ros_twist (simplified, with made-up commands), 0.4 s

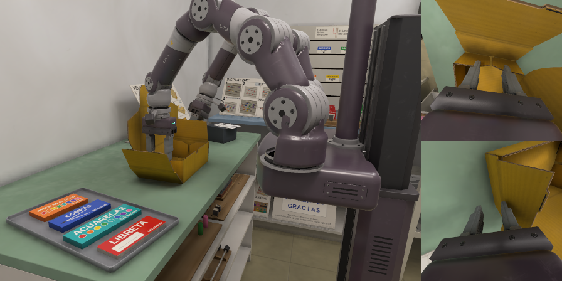R 468 -268 898, 25 32 -91, 0 94 33, 40. L 463 10 882, 0 -1 -100, 100 1 0, 48. Base. Camera 33 815 1161, 30 -92 -24, -95 -32 2

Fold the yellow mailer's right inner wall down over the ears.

right_twist: {linear: {x: -0.001, y: 0.054, z: -0.019}, angular: {x: 0.00, y: 0.00, z: 0.00}}
right_gripper: {position: 0.040}
left_twist: {linear: {x: 0.000, y: -0.001, z: 0.000}, angular: {x: 0.00, y: 0.00, z: 0.00}}
left_gripper: {position: 0.050}
cmd_vel: {linear: {x: 0.000, y: 0.000}, angular: {z: 0.000}}
